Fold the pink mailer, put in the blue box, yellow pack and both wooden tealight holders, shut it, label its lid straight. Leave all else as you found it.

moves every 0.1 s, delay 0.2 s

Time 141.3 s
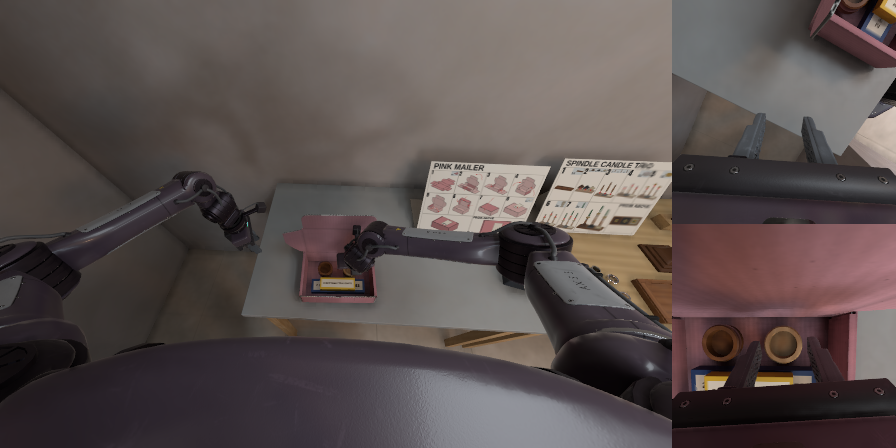C556 R514683334497594534600500508044e584587293 L436666341520598503534496406040e387578278

R519478494505484506500 L519483508504507484500
R521480492506483507500 L519483508504507484500
R521482492506483507500 L519484508503506484500
R520482493505483506500 L519484507503506484500
R519482493505483506500 L518483507503506485500
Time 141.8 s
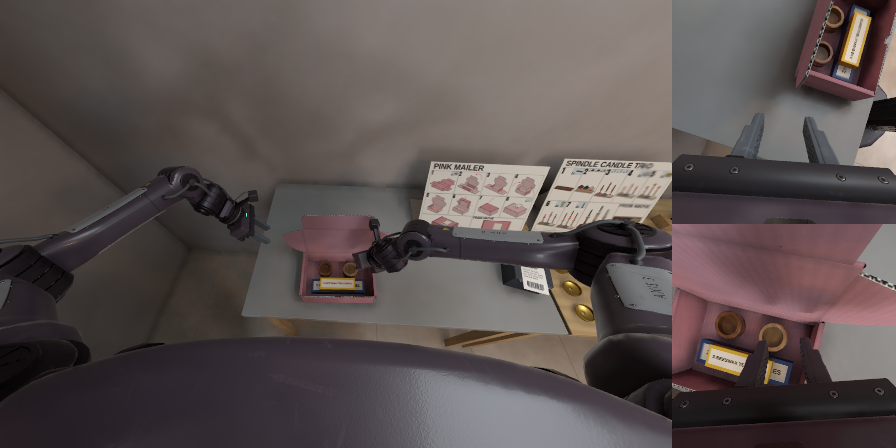C556 R523669331478589539594508534035e604575287 L445658347549587505520494402043e385578276

R519482493506484507500 L517483507503506485500
R520482492506484507500 L517483507504506484500
R520481492506483506500 L518483507504506484500
R520482491506483506500 L517483507503506484500
R520483491505483506500 L516483507503506485500
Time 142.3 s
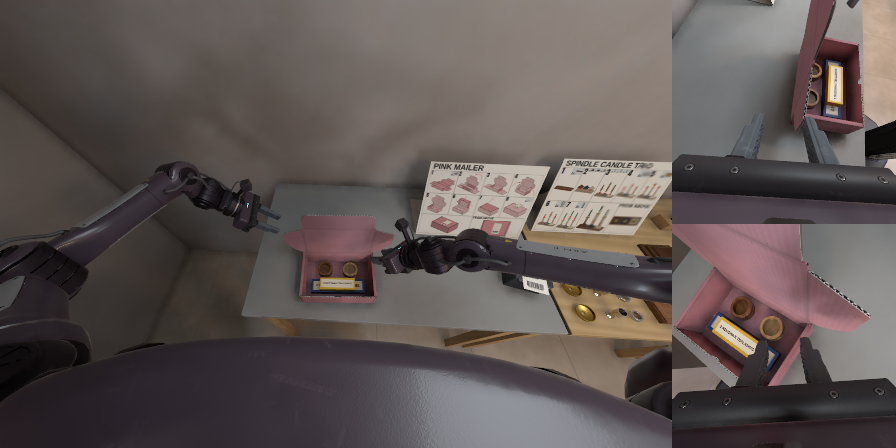C556 R534659328455581538577513563035e621566269 L455649351573568502506496400043e387580279

R520483493505483506500 L510490504502504491500
R518483496506484506500 L503496500
R513486500506484506500
R509489506505483506500
R504493515505483506500e494500519
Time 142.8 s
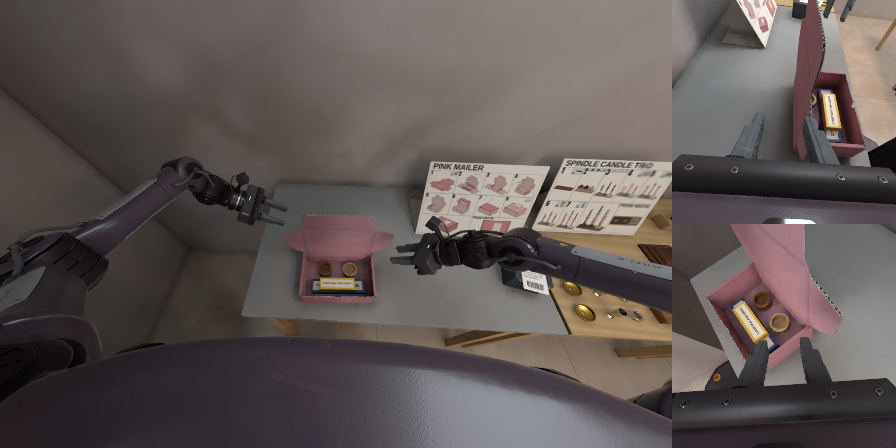C556 R544650325436571529551512585035e628559255 L460644354584554499499499400043e392581284

R500496521505483507500e490501528
R497497524505484507500e486503534 Le501498502
R497497525505484506500
R497497525506484506500
R497498522506485505500
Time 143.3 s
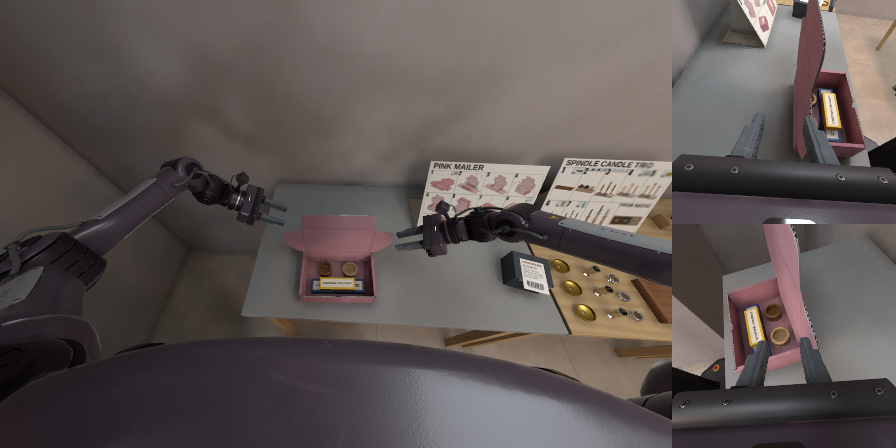C556 R546647334422561513523508597035e625558265 L460643354584554499499499400043e391581283

R498499512504491503500
R499499503501497501500
hold
hold
hold
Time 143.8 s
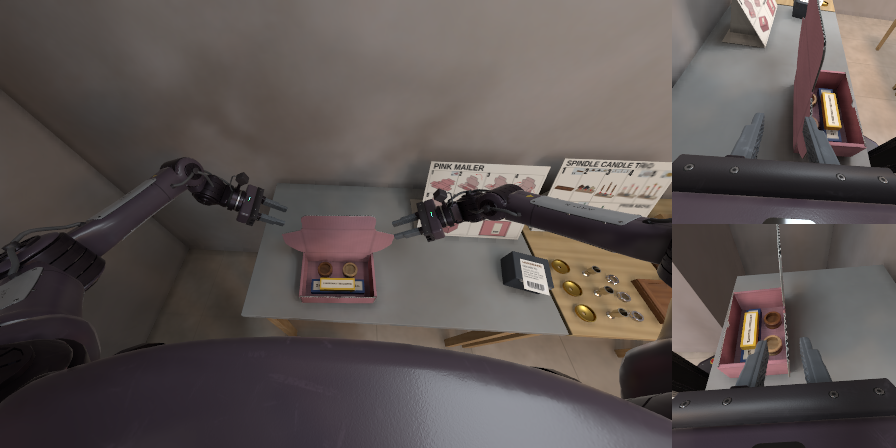C556 R545646343416554500501501600035e617560277 L460644354584554499499499400043e391581283

hold
L501500499
R499500499 L501500498
hold
hold
